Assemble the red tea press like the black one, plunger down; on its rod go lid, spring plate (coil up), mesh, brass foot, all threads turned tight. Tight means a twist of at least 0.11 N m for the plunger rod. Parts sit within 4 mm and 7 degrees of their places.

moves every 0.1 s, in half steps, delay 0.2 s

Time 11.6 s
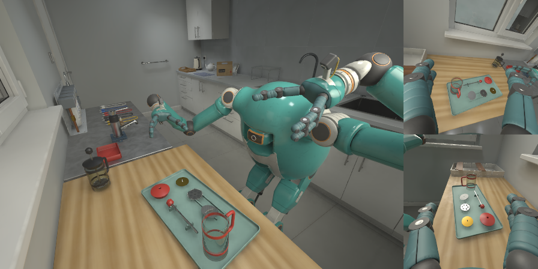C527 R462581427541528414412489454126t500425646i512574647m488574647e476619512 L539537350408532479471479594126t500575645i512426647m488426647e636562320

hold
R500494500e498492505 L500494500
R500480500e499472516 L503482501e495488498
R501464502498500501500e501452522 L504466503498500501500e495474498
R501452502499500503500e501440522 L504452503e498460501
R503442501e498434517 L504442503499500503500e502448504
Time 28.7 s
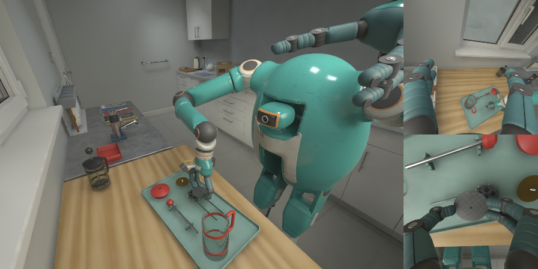C527 R491622385489599491458504591049t500466632i512532633m488533633e475559464 L534507314407532484476479595126t500575645i512426647m488426647e637530285

R467500562504534491500
R471502556504536491500
R476504544504536491500
R483504532505534493500
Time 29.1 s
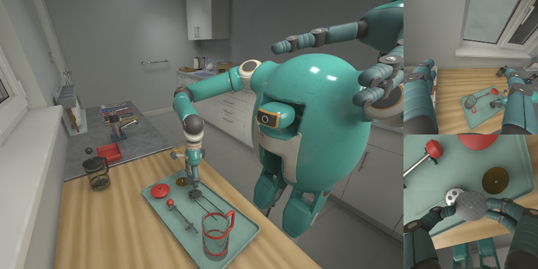C527 R484621399494600495483504598049t500466632i512532633m488533633e475557477 L534507314407532484476479595126t500575645i512426647m488426647e637530285

R490504519506526494500
R493504508504518495500
R496504502503510496500
hold
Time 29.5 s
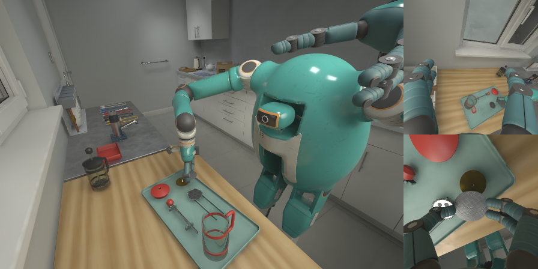C527 R481622405499600500505500600049t500466632i512532633m488533633e476558480 L534507314407532484476479595126t500575645i512426647m488426647e637529285

hold
hold
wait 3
R485504501
R470510502
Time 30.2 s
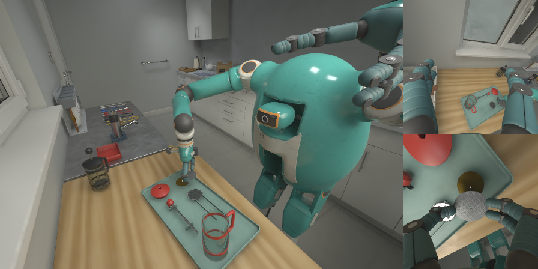C527 R481622405500600500508500600049t500466632i512532633m488533633e476558479 L534507314407532484476479595126t500575645i512426647m488426647e637529285

R464516505
R467520506
R480520504498500501500
R493518499
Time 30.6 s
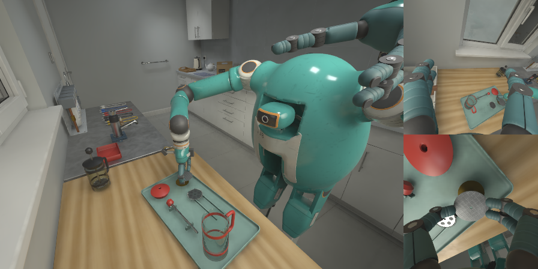C527 R475625406501600500508500600049t500466632i512532633m488533633e476558480 L534507314407532484476479595126t500575645i512426647m488426647e637529285

R500516500
R502516499
R502516499
R500514500
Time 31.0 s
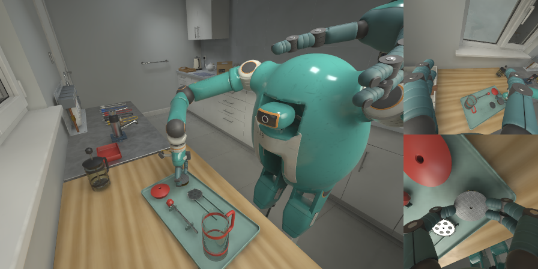C527 R473629406500600500508500600049t500466632i512532633m488533633e477560480 L534507314407532484476479595126t500575645i512426647m488426647e637529285

hold
Rt500504499i500498499m500497499
R500498500t500503500i500499501m500498501
R500496500t500499503i500503503m500502503
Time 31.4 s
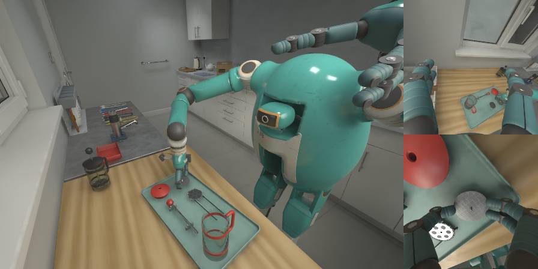C527 R473631406500600500508500600049t500466632i512532633m488533633e477561480 L534507314407532484476479595126t500575645i512426647m488426647e637529285

Rt500496504i500504504m500503504
R500498500i500505504m500504504
hold
hold
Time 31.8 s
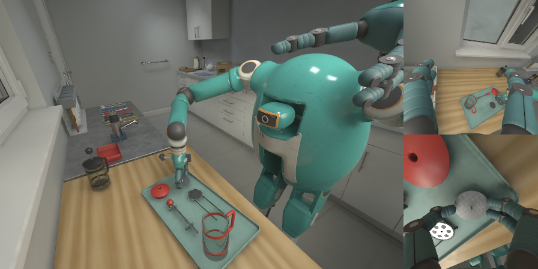C527 R473631406500600500508500600054t500464635i512536636m488536636e477560480 L534507314407532484476479595126t500575645i512426647m488426647e637529285

R500484500t500500498i500498498m500499498
R501468497500504500500t500501499i500498498m500498498
R503460494500514500500
R508462489500526500500
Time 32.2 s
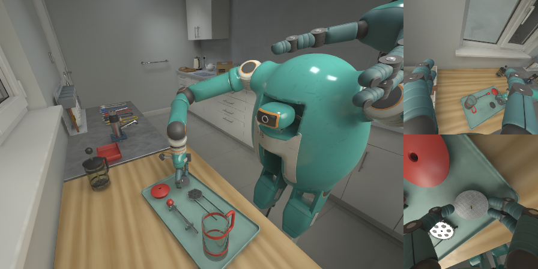C527 R473628406500600500509500600057t500463635i512537637m488537637e476559480 L534507314407532484476479595126t500575645i512426647m488426647e637529285

R515464481500532500500
R521466471500534500500
R528470463502534499500
R530474459502534499500
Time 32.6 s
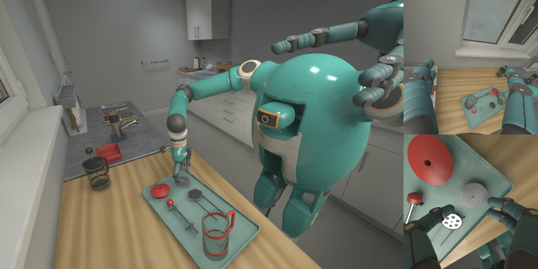C527 R476620403500600499527501596055t500463635i512536636m488536636e475557477 L534507314407532484476479595126t500575645i512426647m488426647e637529285

R531478456500534500500
R532484458500534500500
R529490460500536500500
R524494465500534500500
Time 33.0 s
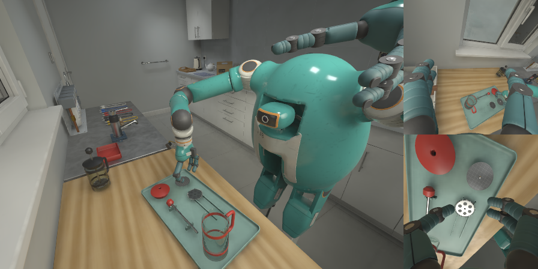C527 R482615394500600500551500586055t500463635i512536636m488536636e475558467 L534507314407532484476479595126t500575645i512426647m488426647e637529285

R520500474500534500500
R513506482500532500500
R506514490500522500500
R503520496500512500500
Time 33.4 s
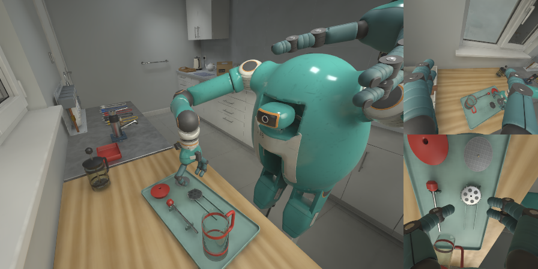C527 R487614387500600500571500571055t500463635i512536636m488536636e476561461 L534507314407532484476479595126t500575645i512426647m488426647e637529285

R502516499
hold
hold
hold
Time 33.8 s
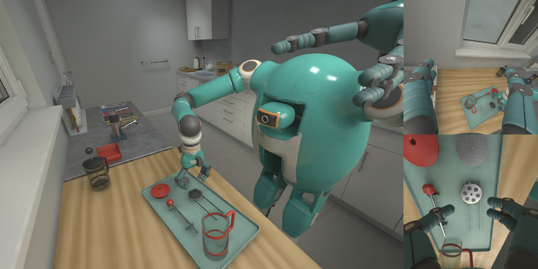C527 R488617386500600500576500564055t500463635i512536636m488536636e476563460 L534507314407532484476479595126t500575645i512426647m488426647e637529285

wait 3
R499520503
R498540505
R498552505
R497550504
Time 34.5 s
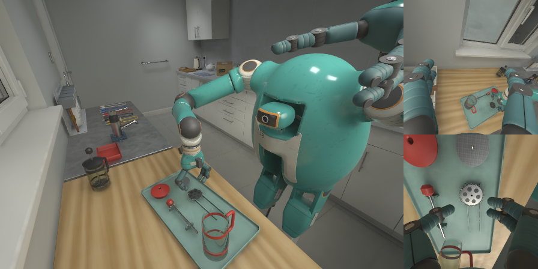C527 R488621387500600500576500565055t500463635i512536636m488536636e477564461 L534507314407532484476479595126t500575645i512426647m488426647e637529285

R499540503
R501526502
R502512499
R500504500t500501498i500497495m500497495
